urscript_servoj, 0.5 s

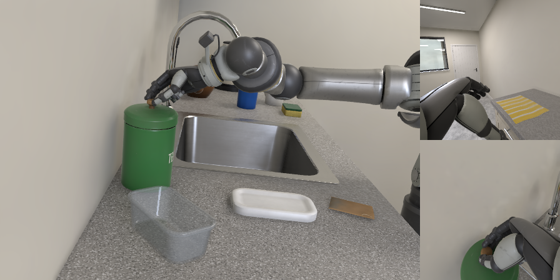R joints -43 72 83 87 25 -92 133, 354 -825 1093, 40 -63 -67, -84 -54 0, 12, tips 13 25 104, 20 48 105, 6 51 105, -8 34 49, -18 33 44. L joints 112 28 -55 143 -132 89 -70, 476 -63 1220, 25 -70 -67, -92 4 -39, 81, tips 13 10 103, 18 -89 104, 3 -90 105, -11 -90 102, -24 -88 86. Torso joints 180. Camera 1208 -729 1290, -95 3 -30, 0 99 12
servoj([-0.7589, 1.2604, 1.4538, 1.5239, 0.4318, -1.6009, 2.3281]) # right
rq_move(217) # right
set_thumb([0.013, 0.025, 0.104]) # right
set_index([0.020, 0.048, 0.105]) # right
set_middle([0.006, 0.051, 0.105]) # right
set_ring([-0.008, 0.034, 0.049]) # right
set_little([-0.018, 0.033, 0.044]) # right
servoj([1.9515, 0.4954, -0.9558, 2.4942, -2.3013, 1.5494, -1.2295]) # left
rq_move(0) # left
set_thumb([0.013, 0.010, 0.103]) # left
set_index([0.018, -0.089, 0.104]) # left
set_middle([0.003, -0.090, 0.105]) # left
set_ring([-0.011, -0.090, 0.102]) # left
set_little([-0.024, -0.088, 0.086]) # left
set_torso([0.180])

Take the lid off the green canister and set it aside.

servoj([-0.7280, 1.2876, 1.5151, 1.5056, 0.4147, -1.6469, 2.2491]) # right
rq_move(254) # right
set_thumb([0.014, 0.039, 0.100]) # right
set_index([0.018, 0.040, 0.103]) # right
set_middle([0.005, 0.044, 0.102]) # right
set_ring([-0.008, 0.035, 0.048]) # right
set_little([-0.018, 0.035, 0.043]) # right
